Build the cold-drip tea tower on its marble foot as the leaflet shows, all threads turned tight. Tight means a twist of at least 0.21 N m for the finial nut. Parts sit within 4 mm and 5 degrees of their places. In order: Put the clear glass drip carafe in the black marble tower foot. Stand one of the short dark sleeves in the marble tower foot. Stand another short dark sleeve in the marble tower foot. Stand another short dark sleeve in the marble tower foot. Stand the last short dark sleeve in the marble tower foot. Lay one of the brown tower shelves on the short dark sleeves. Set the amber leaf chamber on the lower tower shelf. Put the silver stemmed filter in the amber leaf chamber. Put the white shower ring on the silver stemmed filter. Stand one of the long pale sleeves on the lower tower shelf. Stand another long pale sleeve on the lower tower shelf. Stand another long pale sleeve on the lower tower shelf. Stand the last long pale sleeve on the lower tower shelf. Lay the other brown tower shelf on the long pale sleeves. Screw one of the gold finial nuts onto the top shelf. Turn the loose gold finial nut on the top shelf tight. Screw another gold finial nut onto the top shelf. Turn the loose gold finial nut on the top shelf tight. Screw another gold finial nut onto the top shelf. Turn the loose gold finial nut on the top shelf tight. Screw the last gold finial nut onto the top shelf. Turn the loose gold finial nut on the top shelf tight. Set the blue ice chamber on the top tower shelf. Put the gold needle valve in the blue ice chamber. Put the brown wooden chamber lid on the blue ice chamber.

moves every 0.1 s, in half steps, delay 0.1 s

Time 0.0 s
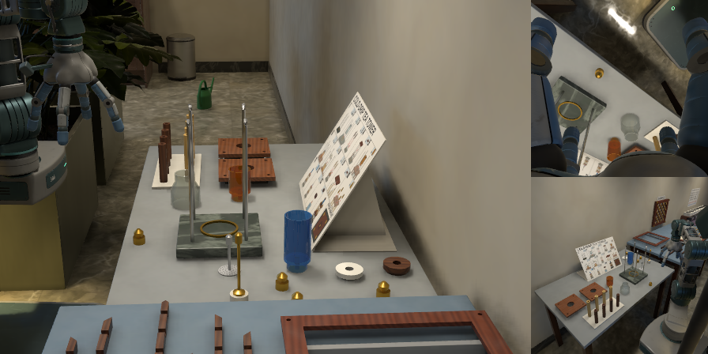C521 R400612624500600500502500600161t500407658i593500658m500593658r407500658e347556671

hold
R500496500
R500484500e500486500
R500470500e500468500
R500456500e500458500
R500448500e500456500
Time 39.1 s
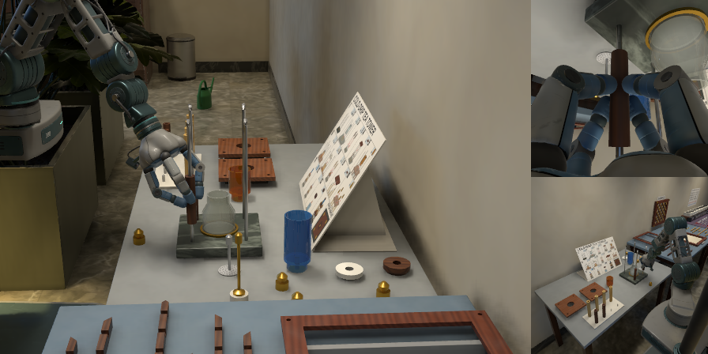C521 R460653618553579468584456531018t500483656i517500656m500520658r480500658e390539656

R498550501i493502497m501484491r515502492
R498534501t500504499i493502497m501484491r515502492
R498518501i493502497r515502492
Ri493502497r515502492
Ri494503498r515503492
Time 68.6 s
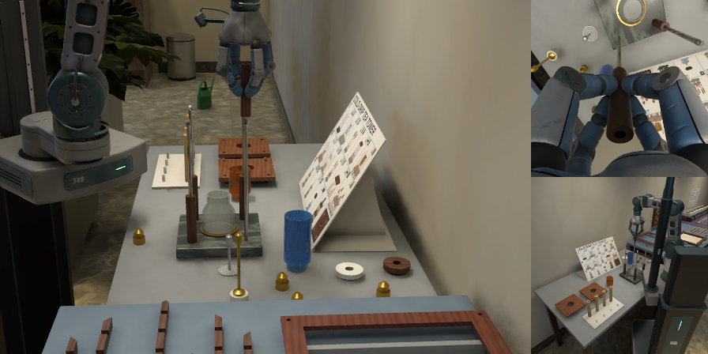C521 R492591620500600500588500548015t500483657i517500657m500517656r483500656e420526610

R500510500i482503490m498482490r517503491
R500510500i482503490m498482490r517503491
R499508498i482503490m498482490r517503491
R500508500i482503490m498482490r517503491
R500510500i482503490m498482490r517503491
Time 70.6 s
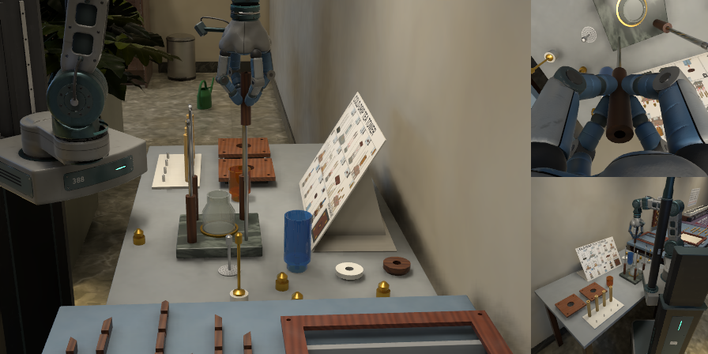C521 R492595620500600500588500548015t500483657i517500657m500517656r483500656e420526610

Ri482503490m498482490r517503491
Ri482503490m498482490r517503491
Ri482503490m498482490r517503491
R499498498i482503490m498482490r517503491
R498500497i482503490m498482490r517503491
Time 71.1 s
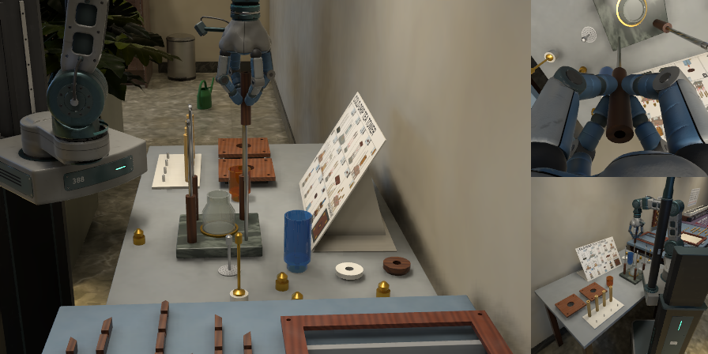C521 R492595620500600500588500548015t500483657i517500657m500517656r483500656e420526610

R499504498i482503490m498482490r517503491
R500506500i482503490m498482490r517503491
R500506500i482503490m498482490r517503491
R500506500i482503490m498482490r517503491
Ri482503490m498482490r517504491
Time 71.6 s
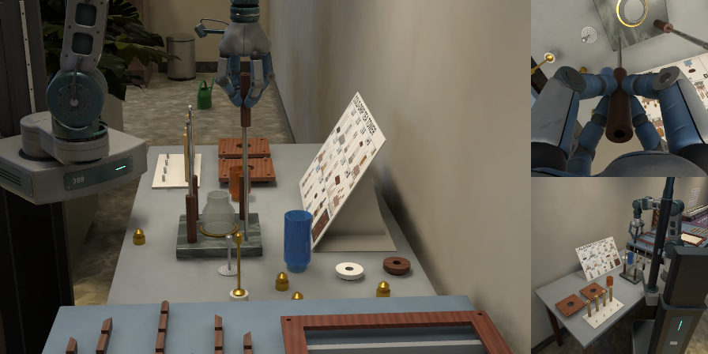C521 R492596619500600500588500548015t500483657i517500657m500517656r483500656e420526610

Ri482504490m498482490r517504491
Ri482504490m498482490r517504491
Ri482504490m498482490r517504491
R500504500t499509495i484504491m498485492r514504493
R500518500502500499500t499508496i486503492m498487493r512504494
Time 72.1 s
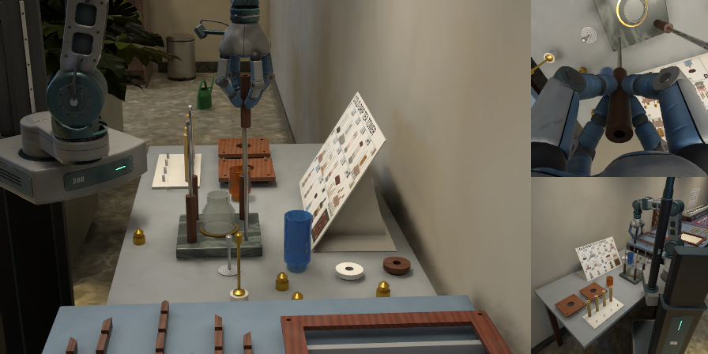C521 R492596619500600500588500548015t500483657i517500657m500517656r483500656e420526610

R500532500508500498500i487503493m498488494r511504494
R500540496518500494500t499507497i488503494m498488495r511504495
R499544494527500491500i488503494m498489495r510504495
R499548494533500490500t499506497i489504494m498487494r510504495
R499552494536500491500i489504494m498487493r511504495
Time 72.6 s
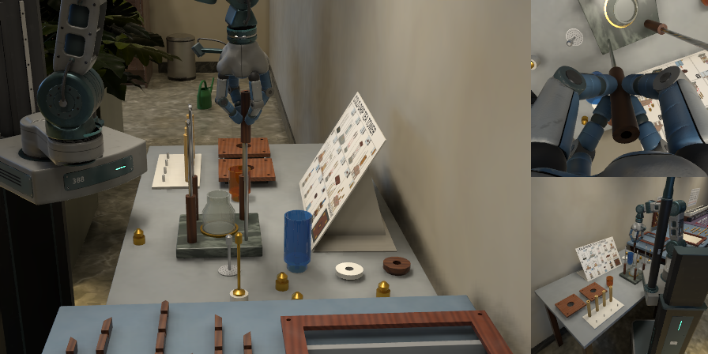C521 R492606619504599514587490547016t500483657i517500657m500518657r483500656e419527606

R499554494538500490500i489504494m498487493r510504495
R499552494537500488500i488504494m498489494r508504497
R499552494537500488500t500506498i488504494m498489495r508504497
R499552494537500488500i488504494m498489494r508504497
R499548494533500490500t500505498i487504494m498488494r508504497
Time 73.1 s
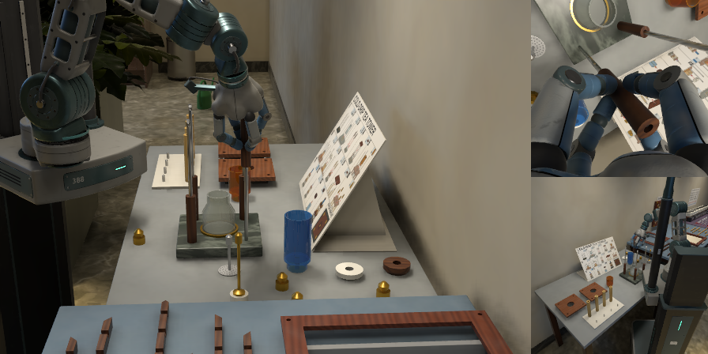C521 R491620619513589544585468541017t500483657i518500657m500519657r483500656e422530597

R499546494527500491500i487504493m498487493r508504496
R498552497518500494500i486504493m498487494r508504497
R499564498510502497500i486504492m498487493r508504496
R499582498i485504492m498486493r508504497
R500594500i485504492m498486493r508504497
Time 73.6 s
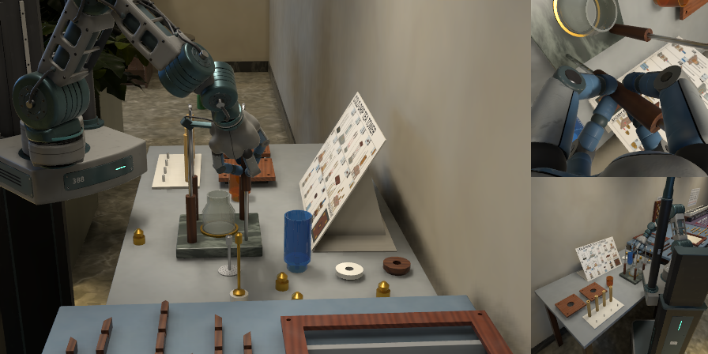C521 R491637618517579558584457534018t500483656i520500658m500520658r483500656e432538586

R500598500502500499500i485504492m498486493r508504497
R500592500i485504492m498486493r508504497
R500576500i485504492m498486493r508504497
R500560500i485504492m498486493r508504497
R500544500i485504492m498486493r508504497
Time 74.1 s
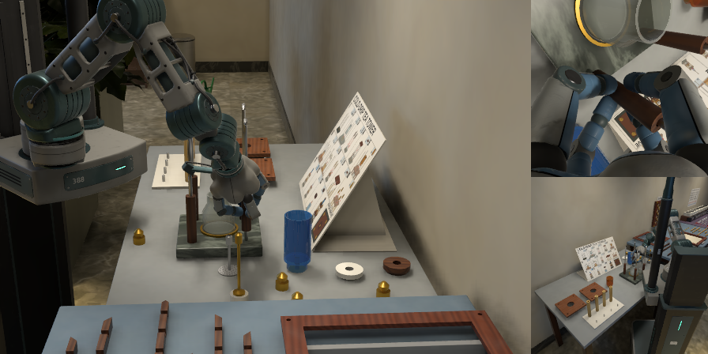C521 R491659618517579559584457534018t500483656i520500658m500520658r483500656e443549582

R500530500i485504492m499486493r508504497
R500514500t500504499i485504492m499486493r508504497
Ri485504492m499486493r508504497
Ri485504492m499485493r508504497
Ri485504492m499485492r508504497
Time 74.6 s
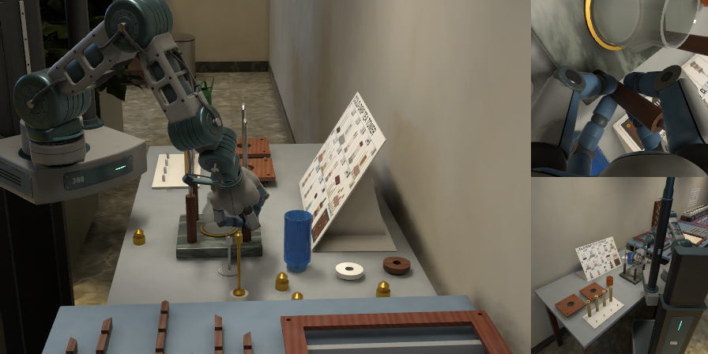C521 R491663618517579559583457534019t500483657i520500658m500520658r483500656e445552581

Rt500503499i490503495m499490495r505502498
Rt500501500i498501499m500498499r501501500
R499500498t500498500i502500500m500502500r498500500
Rt500496500i503500500m500503500r496500500
Rt500493500i506500500m500506500r493500500
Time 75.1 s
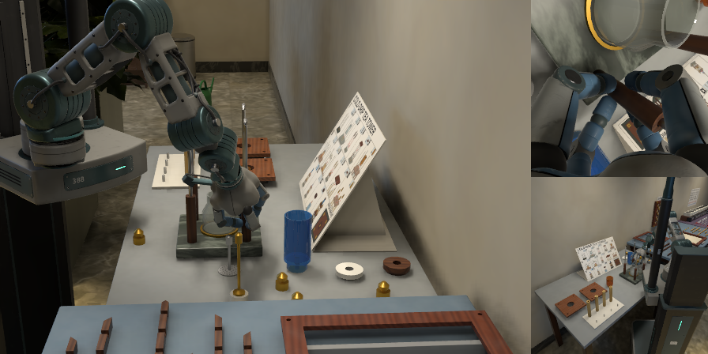C521 R491663618517579559583457534022t500481657i522500659m500523658r482500656e445552581

Rt500482500i517500499m500517499r481500501
R500494496t500485500i514500499m500513499r484500501
R496480486i509500499
R492466475r496500500
R488456468
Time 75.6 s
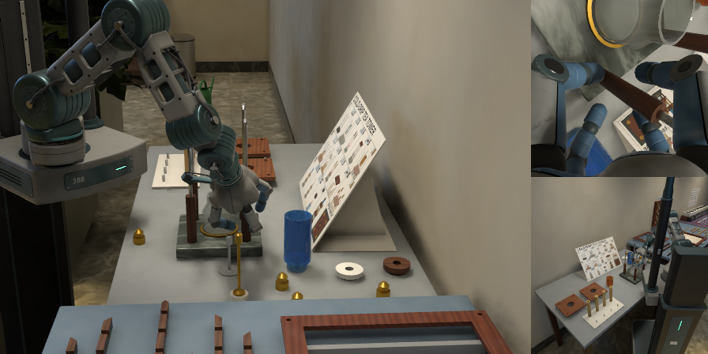C521 R491660616518579559583456534053t500464657i536500658m500536657r464500657e444551581

R490456467
R492464475
R494476482
R497488490
hold
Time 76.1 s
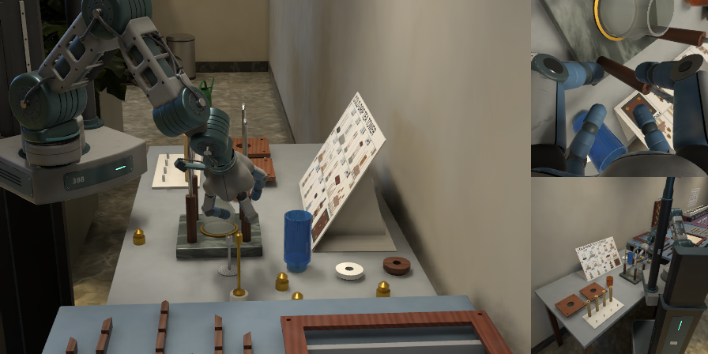C521 R489651609518579559583456534054t500464657i536500657m500537657r464500657e436545579

hold
R501476502498500501500t500497500i503500500m500503500r497500500
R503448505497500502500t500485500i515500500m500514500r485500500
R504422514492500502500t500473500i526500500m500526500r473500500
R507406524490500503500t500465500i535500500m500535500r465500500
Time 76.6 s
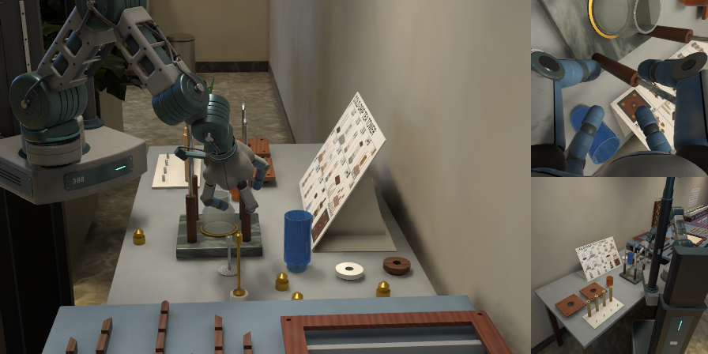C521 R489643609517580557584458534070t500455657i544500658m500544657r456500658e434542580

R512400537490498503500t500464500i539500500m500539500r461500500
R516404548490498503500t500467499i536500498m500536498r464500498
R519412561489500504500t500469492i535500491m500535491r465500491
R521420571489500504500t500479492e482480545
R522430582490498503500
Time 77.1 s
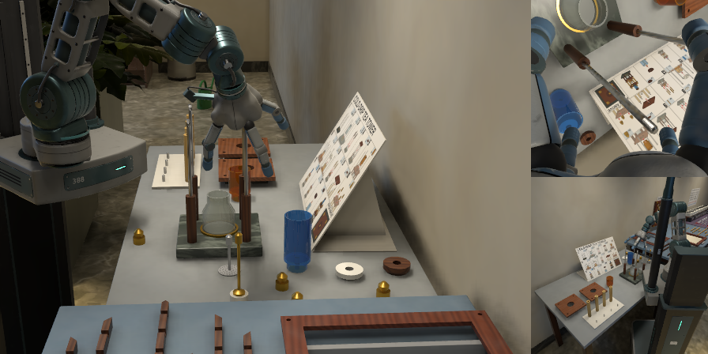C521 R492619621515586548585464538161t500402654i597500655m500597654r403500654e424531594

R522440589490498503500
R522454598490500503500i502500499m500502499r498500499
R519468605490500503500
R515482605489502504500
R512494609490504506500
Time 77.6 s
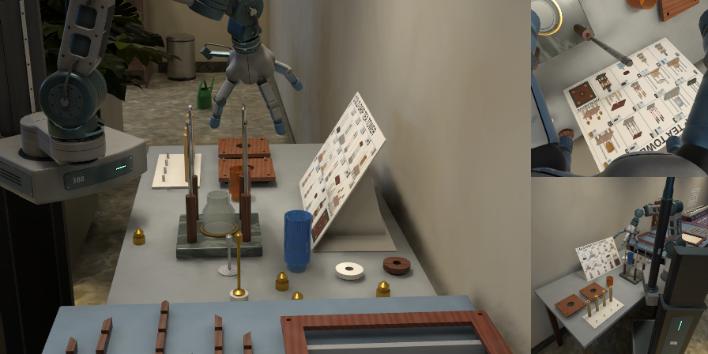C521 R498606647511591540586471541161t500395650i606500650m500606650r394500650e425528606

R509506611491506505500
R505518608490506503500
R500528604489506504500
R498534603489506504500
R495542602490506503500
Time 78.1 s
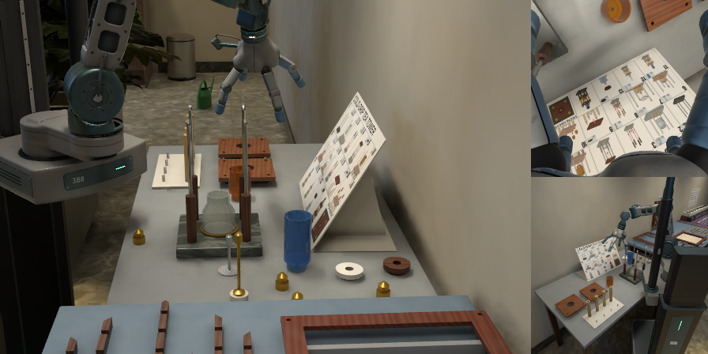C521 R499610675508595530590480539161t500395650i606500650m500606649r394500650e433528621

R492548597490506503500
R490554594490506503500
R487558593490504503500
R485562590490504503500
R485566585488506503500
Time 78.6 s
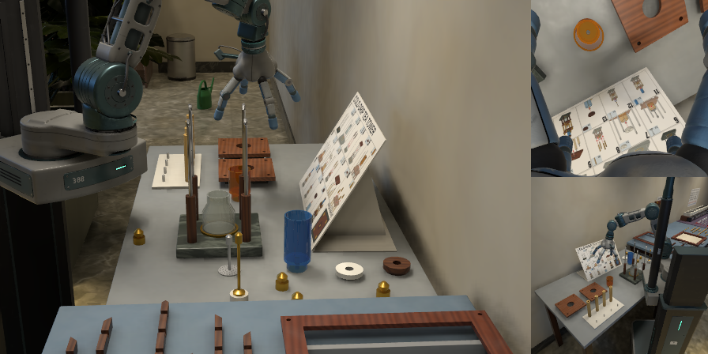C521 R496624701505598521593488536161t500395650i606500650m500606649r394500650e443532640

R484568583488506503500
R483570582490506503500
R482574577490506503500
R482578573490506503500
R483580570489506502500
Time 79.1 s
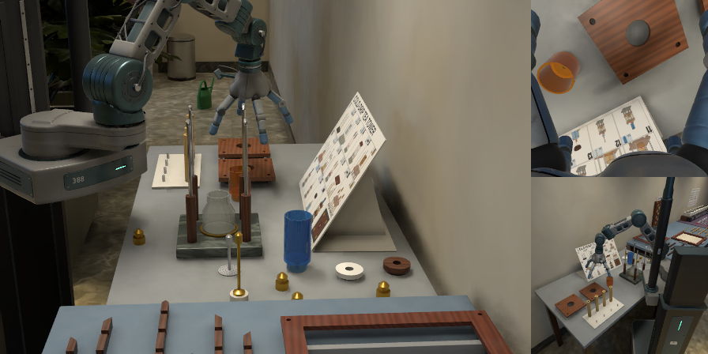C521 R491646724502600508595496531161t500395650i606500650m500606649r394500650e452543669

R485580562489506502500
R485576550492506502500
R489568537494504501500
R493554520496502500500
R496540509
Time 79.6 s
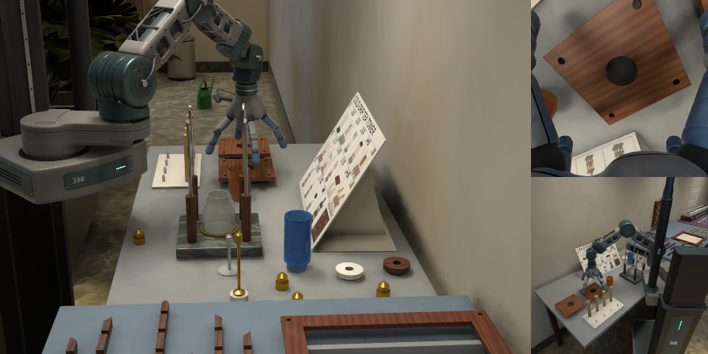C521 R488663735500600501596500527161t500395650i606500650m500606649r394500650e455554686

R499522503500502500500
hold
hold
hold
R502514499t500505504i495500504m500495504r505500504
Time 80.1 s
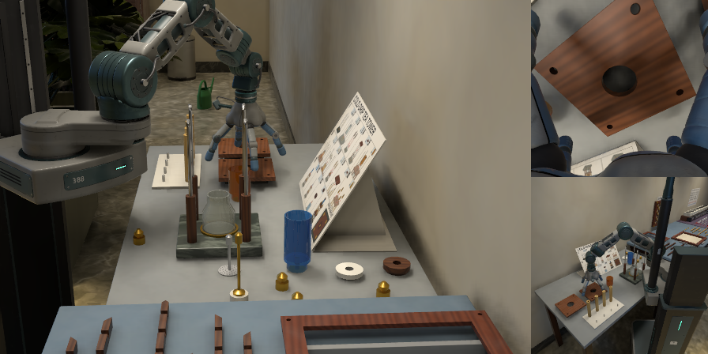C521 R487668736500600500597500526161t500395650i606500650m500606649r394500650e456558689

R500530500t500511507i489500507m500489507r511500507
R500538500t500512507i488500507m500489507r512500507
R500538500t500513504i487500505m500488505r513500505e506528506
R499532498t500512501i488500502m500488502r512500502
R499524498t500506500i493500501m500489501r507500501
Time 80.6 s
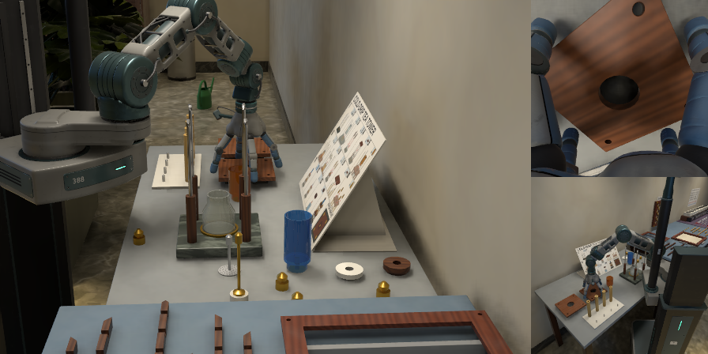C521 R487676736500600500597500526161t500410658i592500657m500593657r408500657e457563691

R500512500t500499500i500500501m500494500r505500500
Rt500505502i494500503m500494503r507500503
R500504500t500513503i483500504m500485505r517500505
Rt500521504i472500505m500475506r526500506
Rt500520504i471500505m500472506r528500506
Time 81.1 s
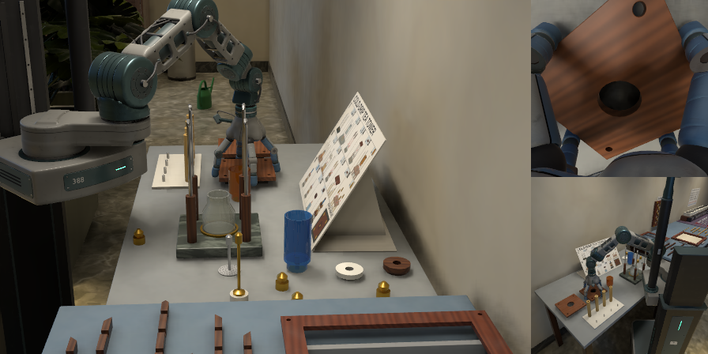C521 R487678736500600500597500525157t500413657i589500658m500589657r412500657e458565691

Rr528500505
hold
hold
hold
R500478500
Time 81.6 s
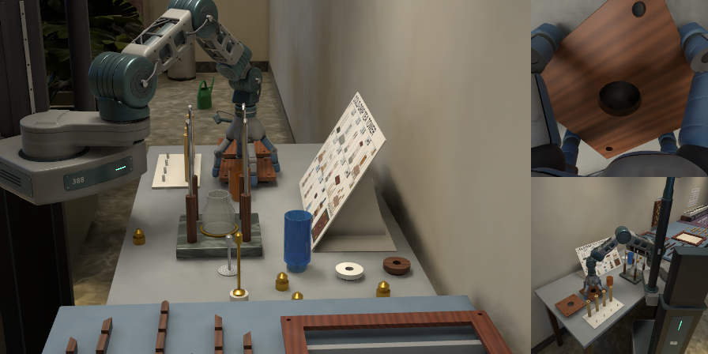C521 R488678736500600500597500525156t500413657i588500658m500588658r412500658e457565691

R499450498
R497418490
R491400480
R487394470
R483396459
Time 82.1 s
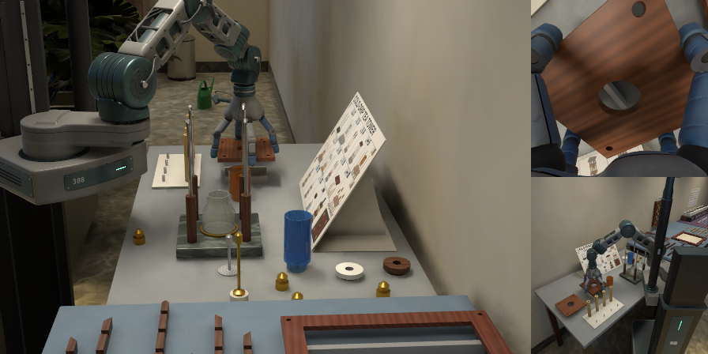C521 R486660734500600501597500526156t500413657i588500658m500588658r412500658e454555685

R480400449i473499505r528499505
R480402442
R480406438i473499505r527499505
R481410435i473499505r527499505
R483412431i473499505r527499505
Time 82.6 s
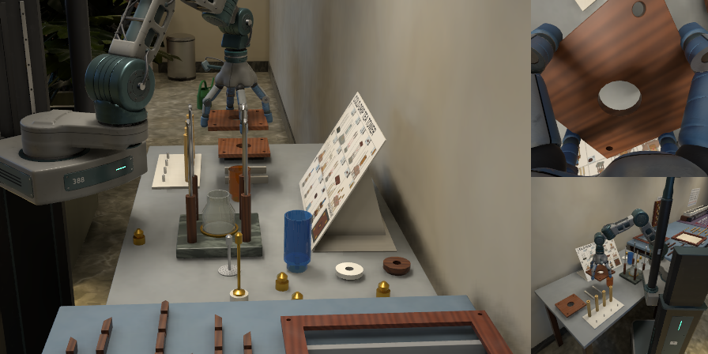C521 R481634719500600501597499526156t500413657i588500658m500588658r413500658e446538667

R487414426i473499505r527499505
R489416421i473498505r527498505
R489420418i473498505r527498505
R495426415i473498505r527498505
R497430411i473498505r527498505
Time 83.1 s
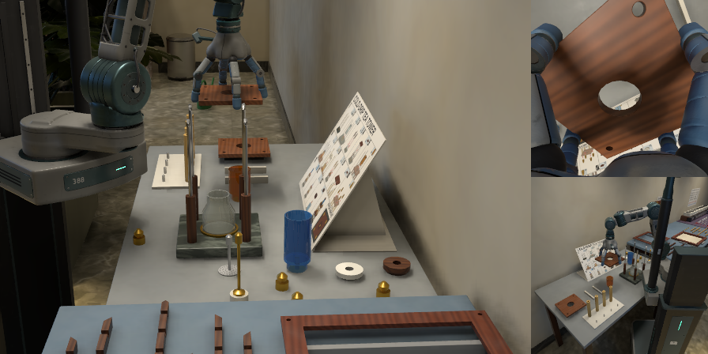C521 R478612699500600501597499526156t500413657i588500658m500588658r412500658e435529646

R500438405i473498505r527498505
R502444400i473498505r527498505
R501454395i473498505r527498505
R502466392i473498505r527498505
R500478389i473498505r527498505
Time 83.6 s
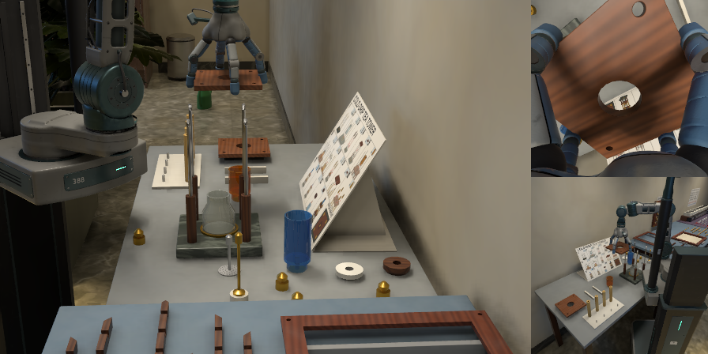C521 R479598673500600501597500526156t500413657i588500658m500588658r412500658e425526627

R497488388i473498505r527498505
R493498388i473498505r527498505
R489506393i473498505r527498505
R488514408i473498505r527498505
R488520424i473498505r527498505
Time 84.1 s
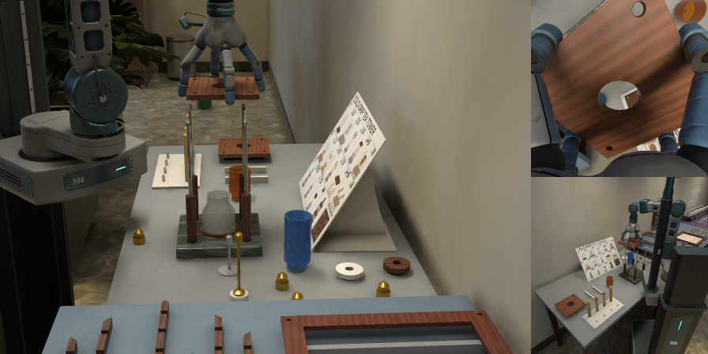C521 R477597644500600501597500526156t500413657i588500658m500588658r413500658e413525614

R492524447i473498505r527498505
R494524466i473497505r527497505
R495514484i473497505m500474505r527497505
R498504497i474497505r527497505
Ri474497505r527497505
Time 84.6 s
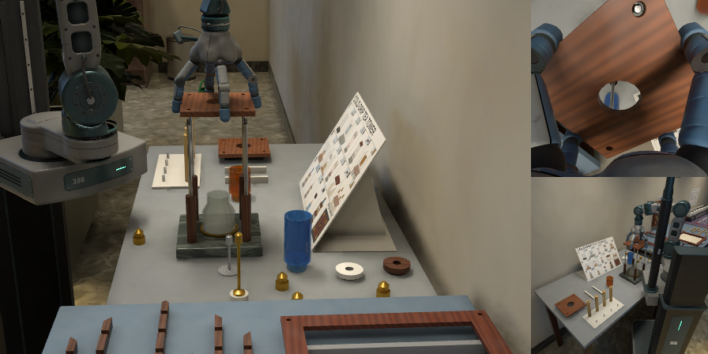C521 R476603633500600500597500526156t500413657i588500658m500588658r413500658e408525610

Rt500519504i474497505r527497505
Ri474497505r527497505
R500502500500502500500i474497505r527497505
R500504500500504500500i474497505r527497505
R500508500i474497505r527497505
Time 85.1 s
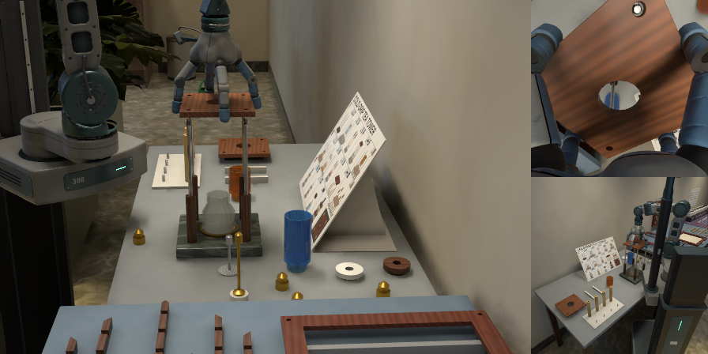C521 R476603633500600500597500525156t500413657i588500658m500588658r413500658e408525610

R500510500i474497505r527497505
R500510500i474497505r527497505
R500510500t500520504i474497505r527497505
R500510500i474497505r527497505
R500510500i474497505r527497505
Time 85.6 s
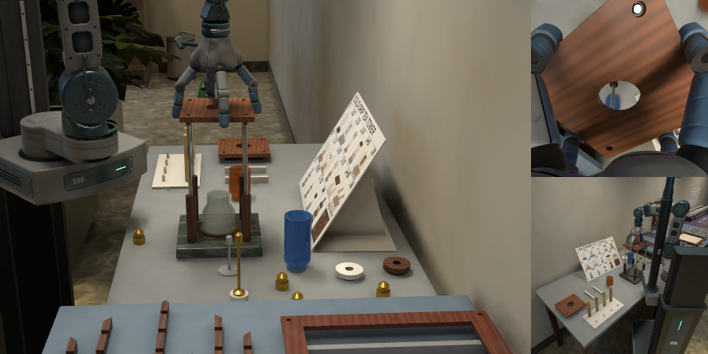C521 R476606633500600500597500524156t500413657i588500658m500588658r413500658e409525611

R500510500i474497505r527497505
R497510499i474497505r527497505
R497510499i474496505r527496505
R500508500i474496505r527496505
R500504500i474496505r527496505
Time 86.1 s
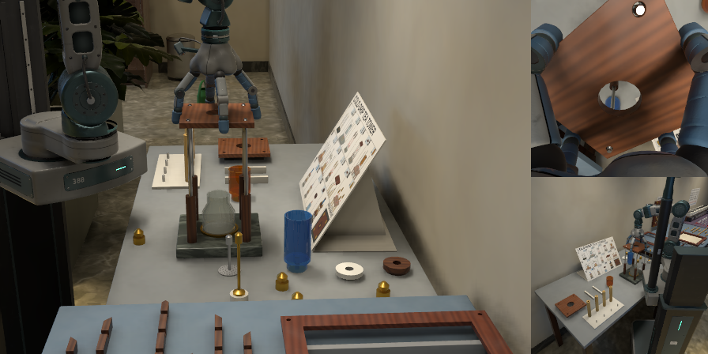C521 R475609633500600500597500524156t500413657i588500658m500588658r413500658e409525611

Ri474496505r527496505
R500500500i474496505r527496505
Ri474496505r527496505
R500502500i474496505r527496505
R500522500i474496505r527496505
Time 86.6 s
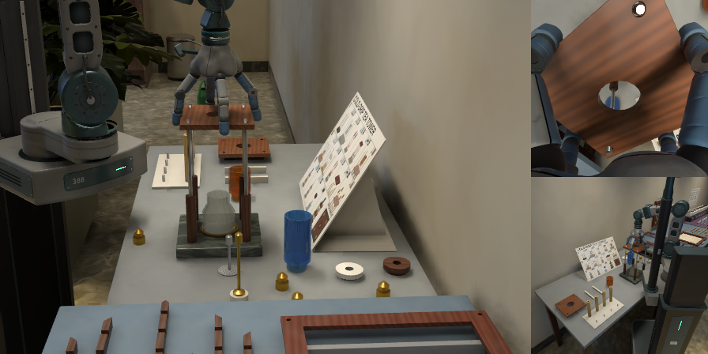C521 R476610633500600500597500524156t500413657i588500658m500588658r413500658e410525611

R500548500i474496505r527496505
R500576500i474496505r527496505
R500594500i474496505r527496505
R497600499i474496505r527496505
R497598499i474496505r527496505
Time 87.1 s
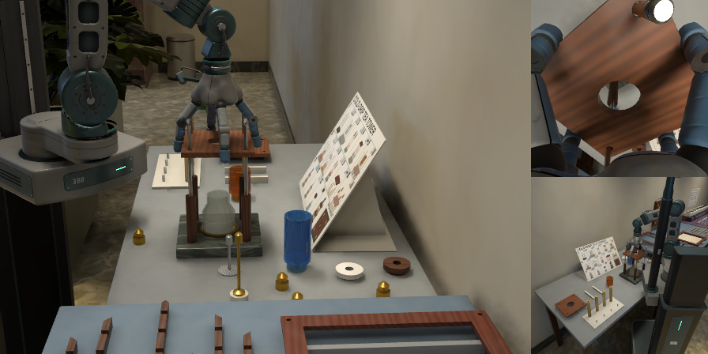C521 R476628633499600500597501524156t500413657i588500658m500588658r413500658e416526613

R500586500i474496505r527496505
R500570500i474496505r527496505
R500550500i474496505r527496505
R500534500i474496505r527496505
R500516500i474496505r527496505
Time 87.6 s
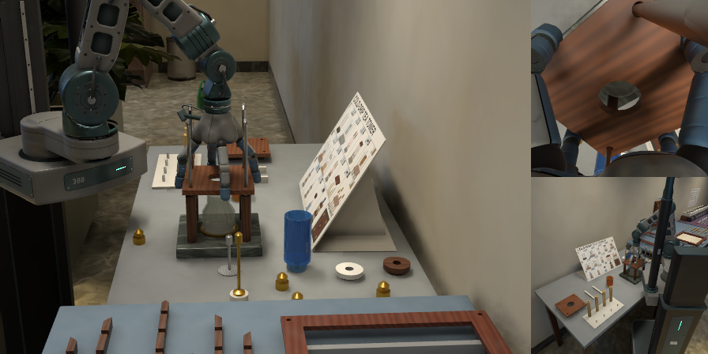C521 R476647633499600500597501524156t500413657i588500658m500588658r413500658e429528618

Ri474496505r527496505
Ri474496505r527496505
Ri474496505r527496505
R500502500t500515503i481497504m500481504r520497504
Rt500505501i494499502m500494502r507499502
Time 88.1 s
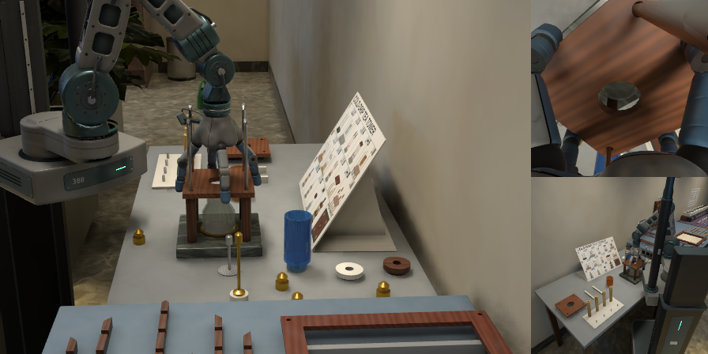C521 R476648633500600500597500524156t500413657i588500658m500588658r412500658e431528618

R500500500t500499500i501500500m500501500r499500500
Rt500497500i503500500m500503500r497500500
Rt500495501i504500500m500504500r495500500
Rt500487496i513500495m500512495r487500495
Rr489500495
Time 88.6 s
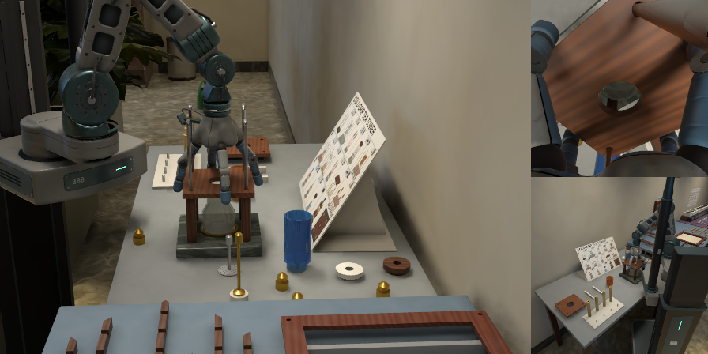C521 R476648634500600500597500524161t500408657i593500657m500593657r407500657e431528618

Rt500493497i506500497m500506497r494500497
R500492500t500510503i488500503m500491503r510500503
R500472500t500514504i484500504m500488504r513500504
R500446500i488500503
R500420500t500513501i488500501m500488501r511500501
